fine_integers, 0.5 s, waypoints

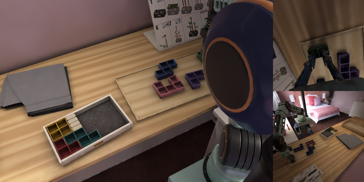R 582 -363 47, 1 -1 -100, -100 5 -1, 24. Camera -118 366 876, 59 -29 -76, -45 -89 -2
58164,-36260,4699,-21608,22779,-157,2400

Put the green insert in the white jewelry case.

58173,-36242,3908,-21604,22774,-193,2400
